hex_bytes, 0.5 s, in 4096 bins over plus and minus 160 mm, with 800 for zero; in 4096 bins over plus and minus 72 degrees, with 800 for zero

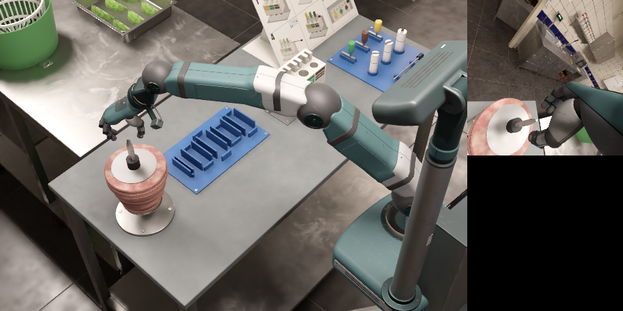R -320 1206 1132, 2 98 17, -100 1 2, 50, tips 15 14 124, 21 79 125, 4 79 125. Base. Camera 1535, -3 75 66, 100 4 0

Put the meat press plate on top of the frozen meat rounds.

89C37E57F8008008007A1800800800800800800800800800800800800
